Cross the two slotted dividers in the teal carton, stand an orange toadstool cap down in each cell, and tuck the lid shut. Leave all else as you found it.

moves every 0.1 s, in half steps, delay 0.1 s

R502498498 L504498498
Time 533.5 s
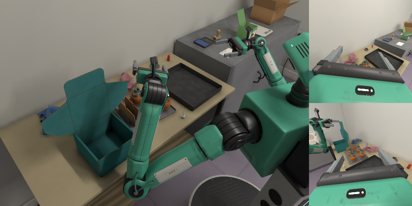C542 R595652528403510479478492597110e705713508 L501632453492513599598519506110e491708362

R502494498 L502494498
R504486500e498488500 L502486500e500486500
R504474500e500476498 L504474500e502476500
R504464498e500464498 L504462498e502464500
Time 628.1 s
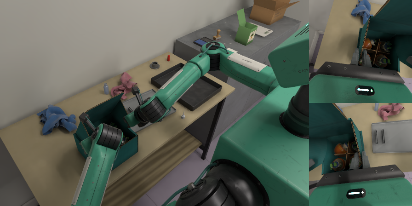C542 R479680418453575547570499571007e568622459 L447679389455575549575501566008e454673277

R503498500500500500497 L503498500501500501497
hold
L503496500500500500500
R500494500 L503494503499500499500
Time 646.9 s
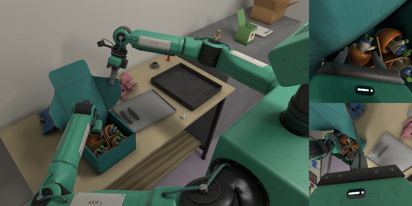C542 R459661457476594475517530594003e564618457 L438710418494598521600506499076e441650313

L503482500503500500500
L503490500
L503496500
hold
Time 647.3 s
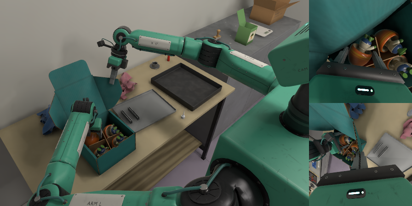C542 R459661457476594475517530594003e564618457 L438707418494597522600506499076e441650312

hold
L503490500504500501500
L504482501508500500500
L506478500507502499500
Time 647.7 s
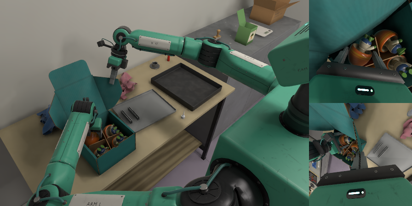C542 R459661457476594475517530594003e564618457 L438705418494597525600506499076e441650311

L506476500506500500500
L504474501
L506472500500500500500
L507466499497500500500
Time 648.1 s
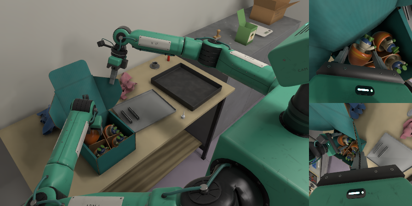C542 R459661457476594475517530594003e564618457 L439700419494596527600506499076e440648310

L508462497497500500500
L509454494497500500500
L510450493494500500500
L511444492
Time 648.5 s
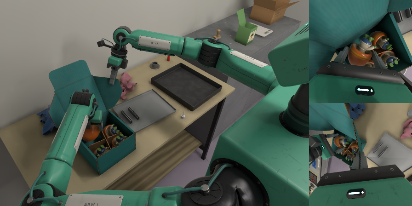C542 R459661457476594475517530594003e564618457 L440691417494597524600506499076e439644311

L514440489
L514436486
L513440487
L509462492
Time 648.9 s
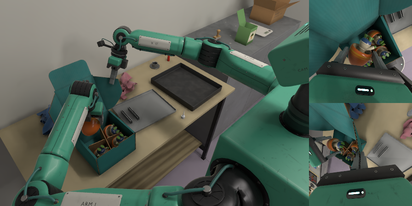C542 R459661457476594475517530594003e564618457 L443678415494597524600507499076e437639310

hold
hold
hold
R503500497 L507492479
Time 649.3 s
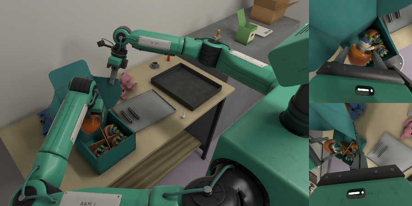C542 R459661457476594475517530594003e564618457 L443677415494597524600506499076e437638310

R506500494503500503500 L513486459
R509500492506502506500 L516482451
R510500490506502506500 L516482451
R510500490506500506500 L510484451
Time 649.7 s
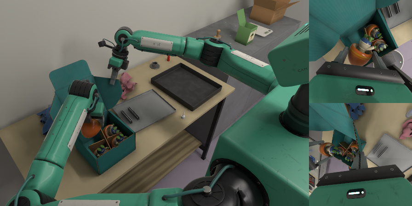C542 R460661455473594478517527595003e568618459 L445674405494597524600507499076e435637301

R510500490506500506500 L503488449
R511500489507500507500 L497490446
R511500489506500509500 L492492443
R513500490506500509500 L485494442
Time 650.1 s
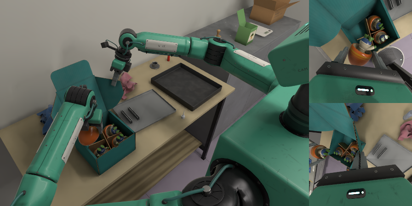C542 R461661453468593483515522596003e572619463 L444672393494597524600506499076e435636289

R511500492506500506500 L480496443
R510498490506500506500 L478498446
R511498489507500507500e514496509 L478498446
R513500490507500507500 L478498446
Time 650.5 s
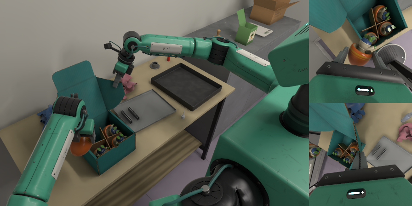C542 R463662451463592489514518597003e577618465 L439672381494597524600506499076e436633276

R513498490506500506500 L480496449
R513498490506500506500 L489496469
R511500492506498506500 L497498489
R509500494504500507500
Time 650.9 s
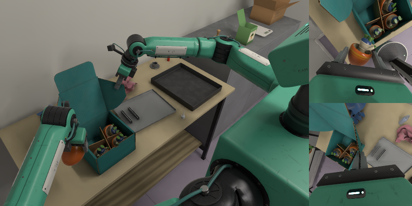C542 R465662449459591493513513598003e580618467 L436672374494597524600506499076e437631269

R507498496
R506498497501500501500
R504498499501500501523
hold
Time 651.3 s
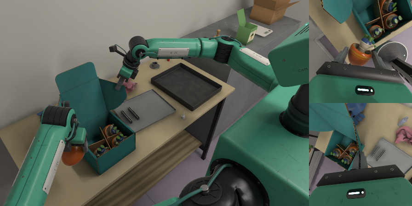C542 R466662449457590495513512598004e581619467 L436672374494597523600506499076e437631269

hold
hold
hold
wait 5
R511480500
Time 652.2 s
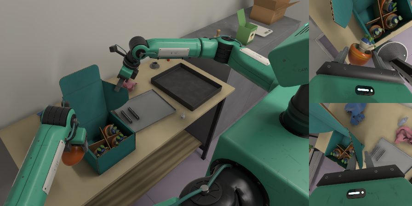C542 R466662449457590495513512598026e582619468 L436672374494597523600506499076e437631269

R520462500
R523456497 L506496500
R523462489500502497503
R523476463503508492500
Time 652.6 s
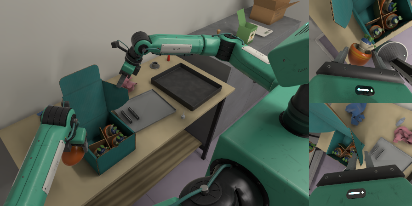C542 R469655448457590495514512598026e584615469 L436672374494597523600506499076e437631269

R517494438506516486504
R507522428509520483500 L501498499
R496548434510522482500
R488568445510524479500
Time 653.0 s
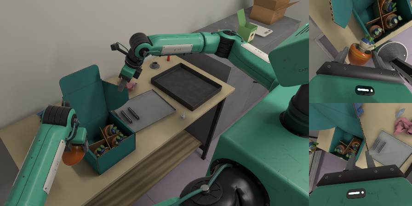C542 R471657436467594504526505596031e575612465 L436672374494597523600506499076e437631269

R483578457510526479505
R480584463510526479500
R479588465510526479500
R479588467510524482500
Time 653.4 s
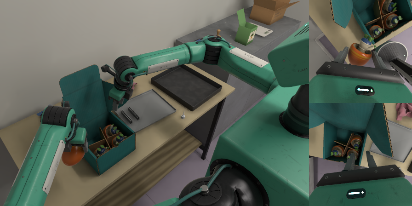C542 R466675426485597516544492589036e559617453 L436672374494597523600506499076e437631269

R482580473510520484500
R490570487504512490500
R497554500501506496503
R501532504
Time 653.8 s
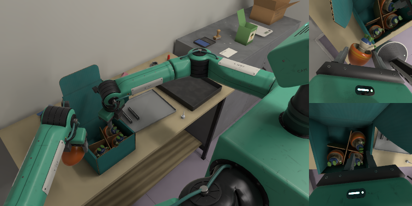C542 R463692422498597522554483582036e550624443 L436672374494597523600506499076e437631269

hold
hold
hold
hold
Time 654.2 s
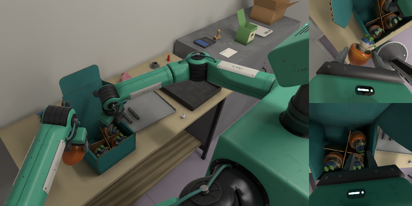C542 R462695422498597523554482582039e550625443 L436672374494597523600506499076e437631269

hold
R503508503503502508500
R501520504504506513500
R501524504503508511500
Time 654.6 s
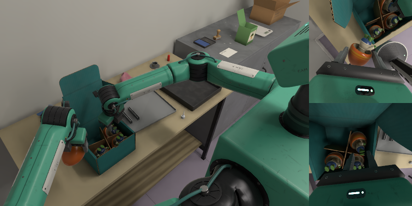C542 R462696422494597524556483581039e551626444 L436672374494597523600506499076e437631269

R501522504501506510500
R501520504501502507500
R501518504
R501510504
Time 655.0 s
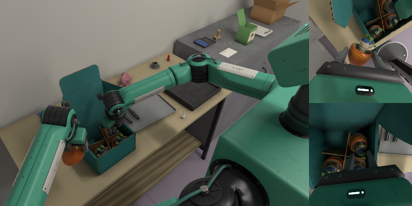C542 R462701424489596525559486579039e553629445 L436672374494597523600506499076e437631269

hold
R503498500
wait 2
R503504503
R501512504
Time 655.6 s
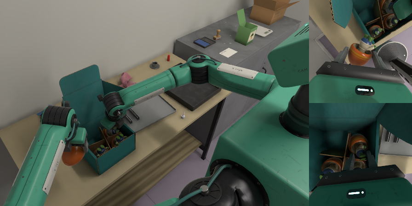C542 R462702424489596525559486579039e553629445 L436672374494597523600506499076e437631269

R500516506
R500516506
R501516504
R503514503
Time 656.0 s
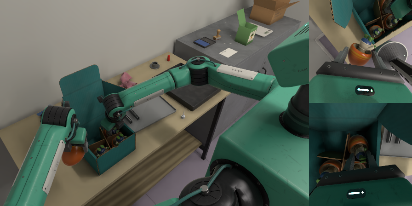C542 R461706425489596525559486579039e552632444 L436672374494597523600506499076e437631269

R503512503
R501512501
hold
R503500500
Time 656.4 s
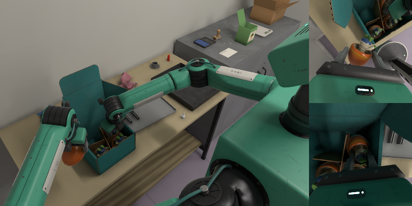C542 R461710426489596525559486579039e552633443 L436672374494597523600506499076e437631269

R503498500500500500481
hold
hold
hold
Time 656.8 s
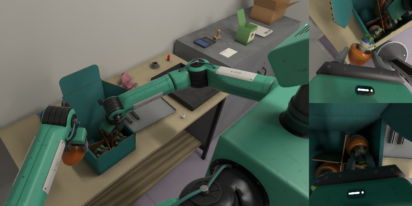C542 R461710426489596525559486579030e552633443 L436672374494597523600506499076e437631269

hold
hold
R504492501 L492496483
R503484500 L479496467
R504478499 L475496460
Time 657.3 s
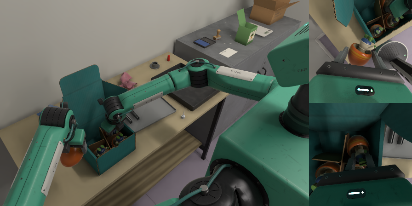C542 R461708426489596525559486579030e552632443 L433672371494597523600506499076e438630265

R503476497 L478498460501500501500
R503468500 L476498462
R503460500 L475496463
R504456501 L476496462
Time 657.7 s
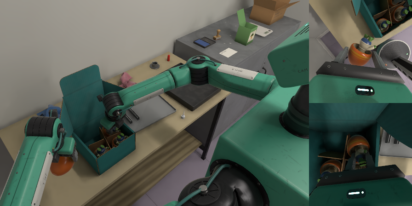C542 R461702426489596525559486579030e553629445 L427672363494597524600506499076e440627257

R503452500 L476496462
R500448497 L476496462
R500444497 L479498465
R500442497501496499500 L487498479
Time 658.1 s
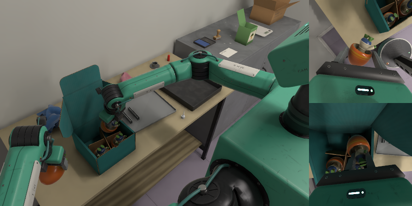C542 R461691425489596525559486579030e553623446 L422672355494597524600506499076e443624250

R500446497501492496500
R501462499504482493500
R503480500506472489500
R503488500506468486500
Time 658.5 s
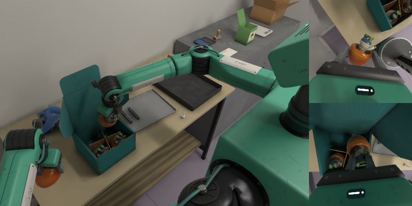C542 R460683425491596527547480586030e551618445 L421672354494597524600506499076e443624249

R503490500506468486500
R504488501507468487500
R504488501507466487500
R503488500506466486500
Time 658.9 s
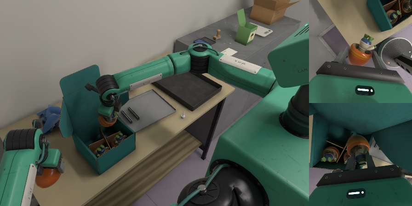C542 R460681426495595530522472594030e550615444 L421672354494597524600506499076e443624249

R503488500504468487500
R503488500506468489500
R504488501507468487500
R504488501507468487500
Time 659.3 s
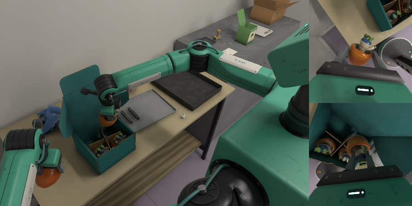C542 R460679426497594533495467594030e548612442 L421672354494597524600506499076e443624249

R503488503506468486500
R501490501506466486500
R501490501507466487500
R501490501507468487500
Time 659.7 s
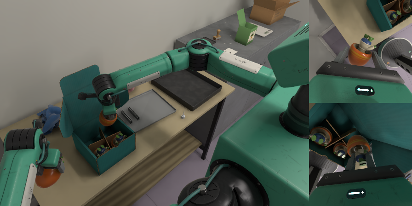C542 R460678426498593537468465588030e547610441 L421672354494597524600506499076e443624249

R501490501506468486500
R501492501506468486500
R501492501506468489500
R501492501506468489500
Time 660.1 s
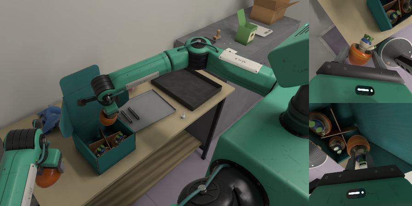C542 R460676427498592540444466576030e546608440 L421672354494597524600506499076e443624249

R500492503506468486500
R499492501506468486500
R497494503507466487500
R497496503507466487500
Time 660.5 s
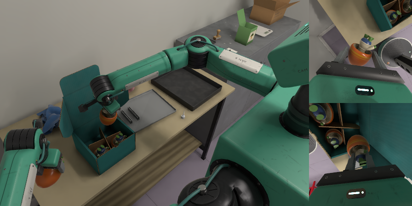C542 R459675427497590544424469557030e545606438 L421672354494597524600506499076e443624249

R497498503506468486500
R496498504506468486500
R494500503507468487500
R494502503506468489500
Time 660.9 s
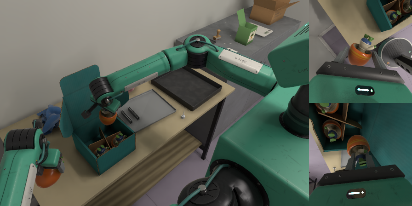C542 R457676428495588547409476535030e544605437 L421672354494597524600506499076e443624249

R496502501506468489500
R497504503507468487500
R499508501506468486500
R499522501503480492500
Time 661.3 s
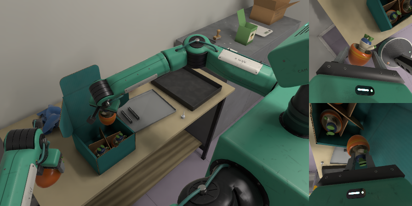C542 R456677429492587549402485511030e544604436 L421672354494597524600506499076e443624249

R499536501501492499500
R499526501
R501506501500500500500
hold
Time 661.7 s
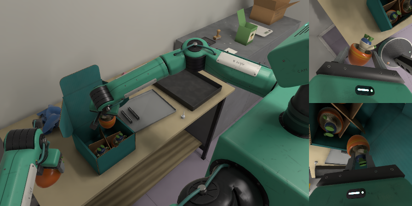C542 R455683429491586550401486507030e543607435 L421672354494597524600506499076e443624249

hold
R506510503497500500500
R507524504496500499500
R507532504
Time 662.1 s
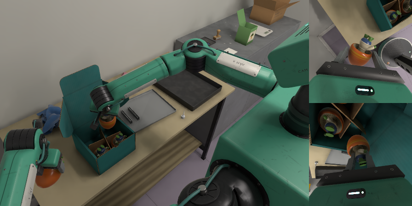C542 R455685429492587548401487507030e543609436 L421672354494597524600506499076e443624249

R506532503497500500500
R504532501
R504530501
R503532500
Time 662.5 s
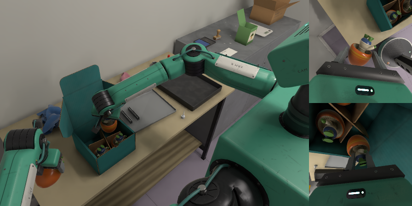C542 R456693430492588547401487508030e543614436 L421672354494597524600506499076e443624249

R503530500
R501524501
R497516503
R496514504
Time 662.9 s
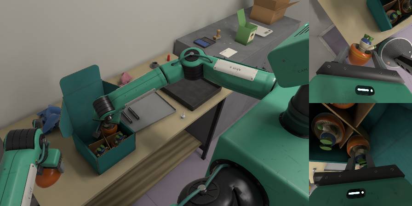C542 R455699430492588547401487508030e542617434 L421672354494597524600506499076e443624249

R497512503
R497516503
R496520504
R494520503
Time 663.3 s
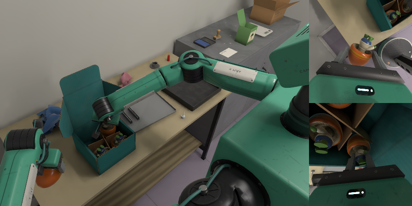C542 R454702431492588547401487507030e541620432 L421672354494597524600506499076e443624249

R496512504
R497510503
R499510501
R500506500
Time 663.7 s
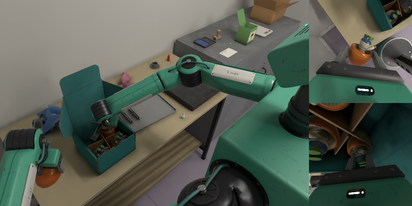C542 R452705432492588547401487507030e540623431 L421672354494597524600506499076e443624249

hold
hold
hold
R503498500501500499500
R501500499503502497500
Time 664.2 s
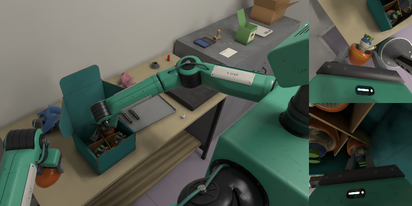C542 R452706432492588547401487507030e540623430 L421672354494597524600506499076e443624249

R501502496504500496500
R501502499
R501500499501500499500
R503498500501500499510
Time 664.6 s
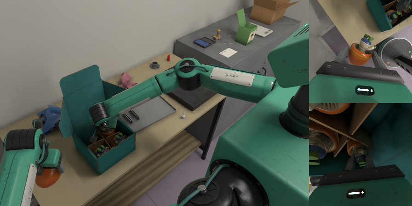C542 R451707432495587549401490507030e539624427 L421672354494597524600506499076e443624249

R503498500501500501509
hold
hold
hold
